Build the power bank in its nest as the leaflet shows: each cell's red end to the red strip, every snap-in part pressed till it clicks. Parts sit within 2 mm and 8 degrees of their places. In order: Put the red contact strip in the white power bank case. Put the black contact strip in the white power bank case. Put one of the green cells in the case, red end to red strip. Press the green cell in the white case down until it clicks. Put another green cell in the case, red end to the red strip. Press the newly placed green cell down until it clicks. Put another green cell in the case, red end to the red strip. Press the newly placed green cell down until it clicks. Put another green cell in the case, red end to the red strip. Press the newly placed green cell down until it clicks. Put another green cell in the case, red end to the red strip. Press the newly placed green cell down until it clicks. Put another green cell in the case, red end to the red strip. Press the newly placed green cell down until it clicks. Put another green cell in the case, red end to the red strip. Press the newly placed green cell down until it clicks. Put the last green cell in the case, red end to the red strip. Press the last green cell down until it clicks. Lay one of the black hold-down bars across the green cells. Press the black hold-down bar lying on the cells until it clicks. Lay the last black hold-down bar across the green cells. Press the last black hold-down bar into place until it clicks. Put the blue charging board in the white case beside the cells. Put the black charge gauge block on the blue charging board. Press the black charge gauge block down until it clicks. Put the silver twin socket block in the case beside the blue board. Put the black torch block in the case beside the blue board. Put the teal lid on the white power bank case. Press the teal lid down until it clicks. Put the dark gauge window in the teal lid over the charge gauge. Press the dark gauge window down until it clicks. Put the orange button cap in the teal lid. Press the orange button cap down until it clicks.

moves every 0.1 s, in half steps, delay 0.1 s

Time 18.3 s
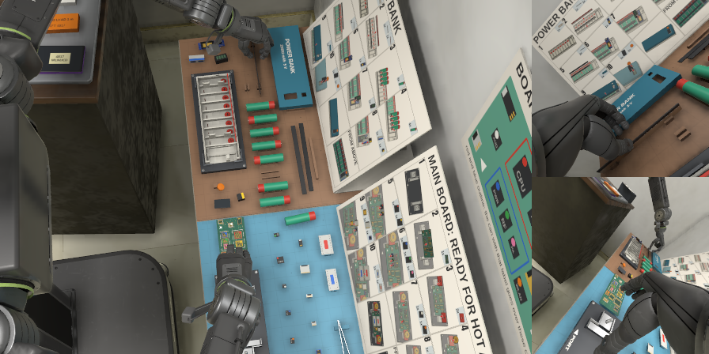C567 R488801322500600500493500600081t513490603i518589604m503590605r489590602l476588586e469730234 L500812458507600501401507487014t513474604i520448605m505448605r492466555l482467550e407736461

L497526495
L499532498t500497500i500503500m500503500
L499528498t500495500i500505500m500505500
L499520498i500506500m500505500
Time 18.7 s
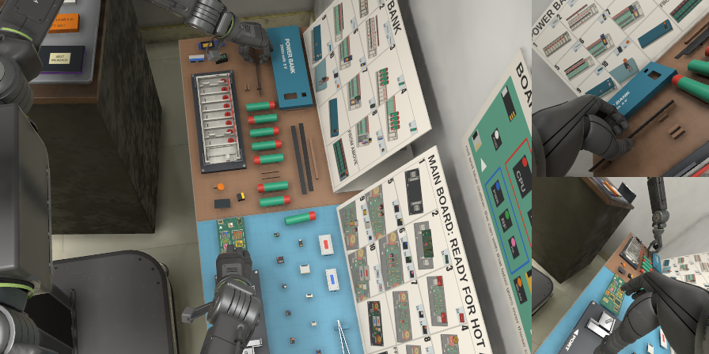C567 R488801322500600500493500600081t513490603i518589604m503590605r489590602l476588586e469730234 L500816458507600501401507486011t513473604i520449605m505449605r492466555l482467550e408737461

L497510499t500495500i499506500m500505500
Lt500496500i499506500m500505500
Lt500496500i500505500m500505500
Lt500499499i500502499m500501499
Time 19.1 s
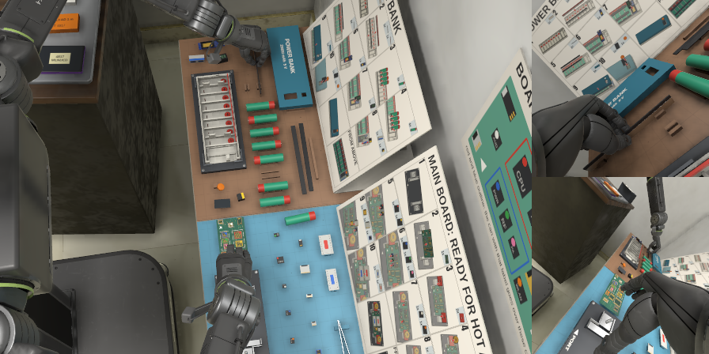C567 R488801322500600500493500600081t513490603i518589604m503590605r489590602l476588586e469730234 L500818458507600501401508486000t513468605i520455606m505455606r492466555l482467550e409738461

Lt500494497i499503498m500502498r500500499l500500499
Lt501492497i499503498r500500497l500500498
Lt501490497i499503499m500503499
Ll501500498
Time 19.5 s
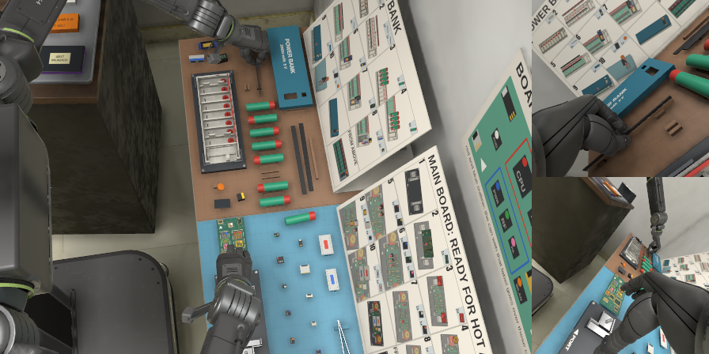C567 R488801322500600500493500600081t513490603i518589604m503590605r489590602l476588586e469730234 L500818458507600501401508486000t513468604i520458606m505456604r492466554l482467548e409738461

Lt501491498r500500498l501500498
Lr500500498
hold
Lr500500498l500500498
L499496498
